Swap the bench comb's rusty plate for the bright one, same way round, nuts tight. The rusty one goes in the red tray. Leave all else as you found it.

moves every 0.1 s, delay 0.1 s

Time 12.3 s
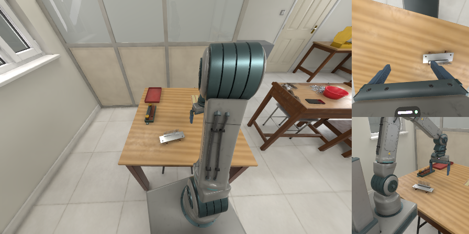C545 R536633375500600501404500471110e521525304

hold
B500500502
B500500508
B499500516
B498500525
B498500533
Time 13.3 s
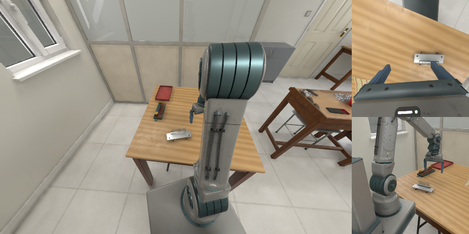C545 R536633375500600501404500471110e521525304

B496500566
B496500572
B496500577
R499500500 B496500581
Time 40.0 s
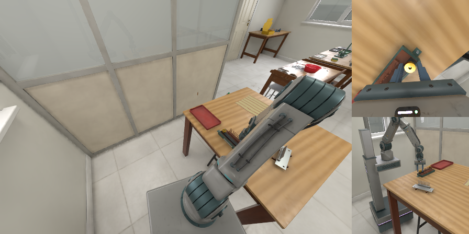C545 R606674353500600500452500412037e575545312

R500500500500561499500
R499500500499561500500
R500500500499561500500
R500500500500560500500
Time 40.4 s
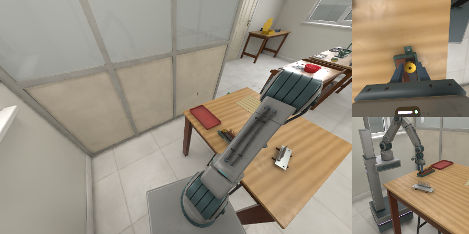C545 R606675353500600500402500480037e569544318

R500500500500560499500
R500500500499561499500
R499500500499561500500
R500500500500561500500
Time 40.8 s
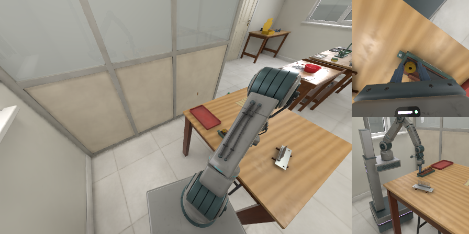C545 R606675353500600500415501552037e564544323

R500500500500561500500
R500500500500561500500
R500500500499561499500
R500500499499561500500e480507520
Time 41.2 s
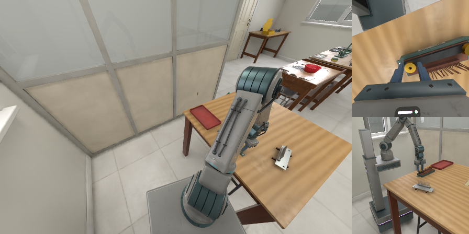C545 R606675353500600500485500599037e558546330

R499500501500560500500
R500500500500560500500
R500500500499561499500
R500500500499561499500
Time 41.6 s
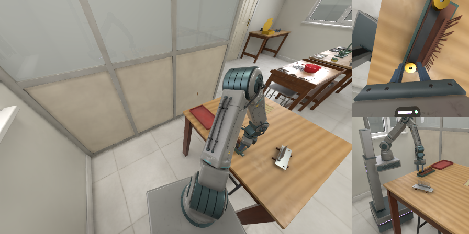C545 R606674353500600500573500568037e549550340

R500500501500561499500
R500500499500561500500
R500500499500561500500
R500500500500561500500
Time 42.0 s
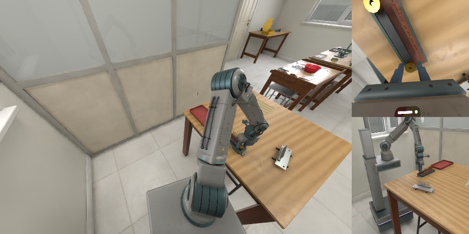C545 R606674352500600500599500488037e542555347

R500500500500561500500
R500500500499561500500
R500500500499559500500
R500500500499550499500
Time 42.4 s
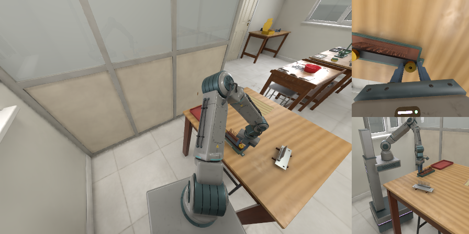C545 R606674353500600500556500417037e537562353

R500500500500538499500
R500500500500521500500
R500500500500508500463
hold
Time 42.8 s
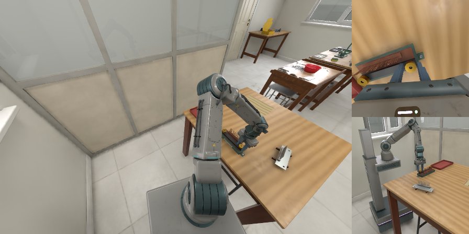C545 R606674353500600500524500403037e534565355

hold
hold
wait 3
R500500500500487500500
R500499500500472500500
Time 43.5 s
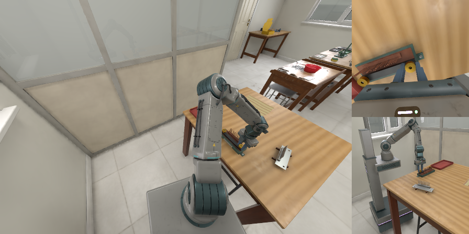C545 R606674353500600500525500403027e535564355

R500499500500456500500
R500499500500445500500e510486489
R499498500500440501500
R499498500500439501500
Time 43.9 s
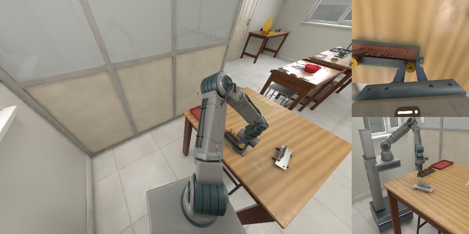C545 R606674353501600500572499430027e538560352

R499498500501439501500
R499498500501439501500
R499498500500439501500
R499498500500439501500
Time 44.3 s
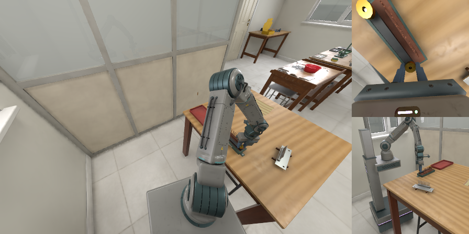C545 R606674353501600500598499520027e545553343

R499498500500439501500
R499498500500439501500
R499498500500439502500
R499498500500438502500
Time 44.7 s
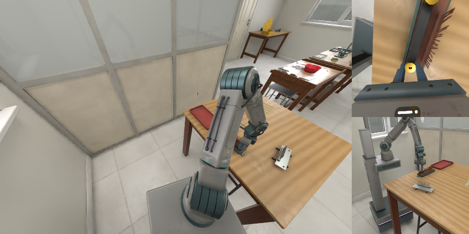C545 R606674353501600500558499582027e550549338

R499498500500438501500
R499498500500439501500
R499498500500439501500
R499498500500439501500
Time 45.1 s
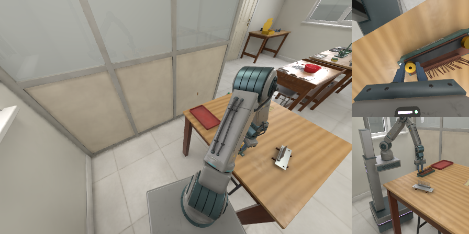C545 R606674353501600500464500593027e559545329

R499498500500439501500
R499498500500439501500
R499498500500439501500
R499498500500439501500
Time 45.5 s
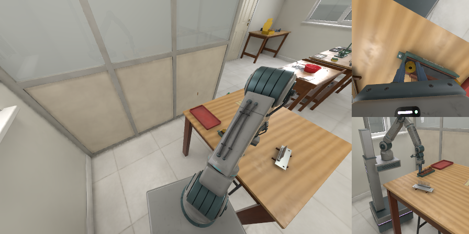C545 R606674353501600500406501533027e565544322

R499498500500439501500
R499498500500439501500
R499498500500439501500
R500498500500440501500
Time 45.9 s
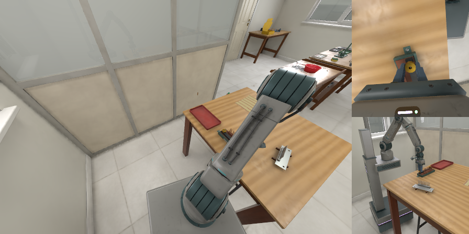C545 R606674353501600500414501449027e571544316

R500498500500440501500
R500498500500439501500
R500498500500439501500
R500498500500441501500
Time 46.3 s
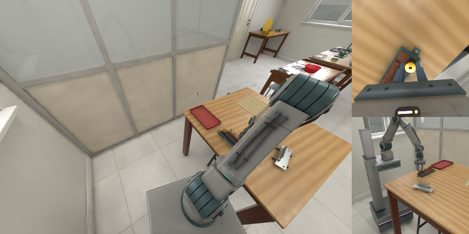C545 R606674353501600500472500404027e576544311

R500498500500450501500
R500498500500462501500
R500498500500478500500
hold
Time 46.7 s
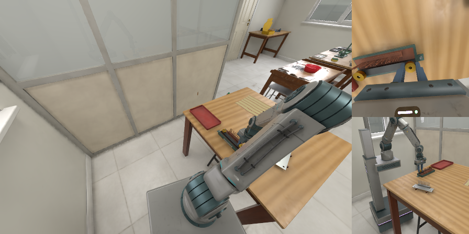C545 R606674353500600500545500411027e582546305

hold
R500499500500501500510
R500500500500503500500
R500500500500513500500
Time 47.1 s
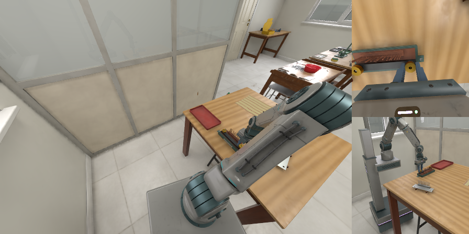C545 R606674353500600500548500412037e582546305

R499501499500527500500
R499501499500543500500
R499500499499554500500
R500500500499559500500
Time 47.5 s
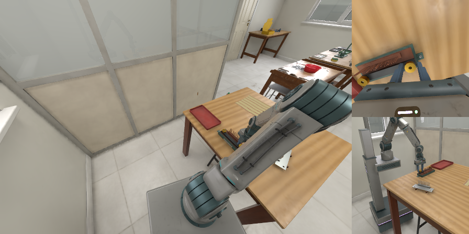C545 R606674353500600500515500401037e579545307

R500500501500560500500
R500500500500560499500
R499500500499560499500
R499500500499561500500
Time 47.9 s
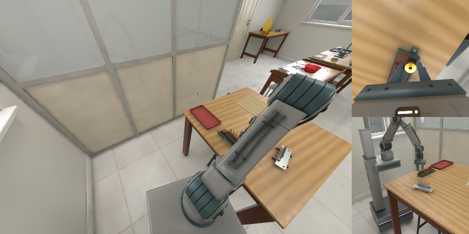C545 R606674353500600500428500431037e571544316

R500500500500561500500
R500500500500560500500
R500500500499560499500
R500500500499560500500
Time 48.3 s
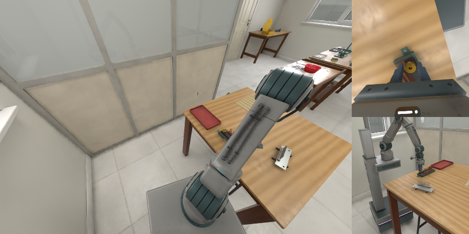C545 R606674353500600500400500499037e567544320

R500500500500560500500
R500500500500560500500
R499500500499560499500
R499500500499561499500
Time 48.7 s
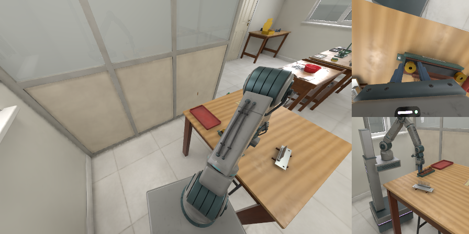C545 R606674353500600500434500575037e561545327

R500500500500561500500
R500500500500560500500e482507518
R500500500500560500500
R499500500499560500500
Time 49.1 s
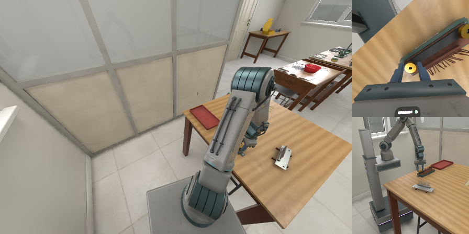C545 R606674353500600500514500599037e554547334

R501499499499560499500
R501500500499560499500
R499500501500561499500
R500500500500561500500
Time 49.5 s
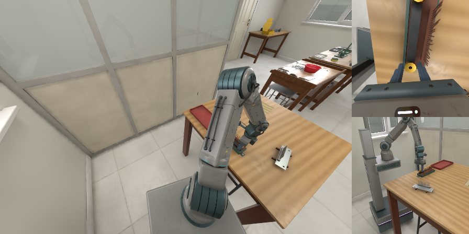C545 R606674353500600499589500545037e545553343

R500500499500560500500
R500500500500560500500
R499500500500559499500
R500500500499550500500
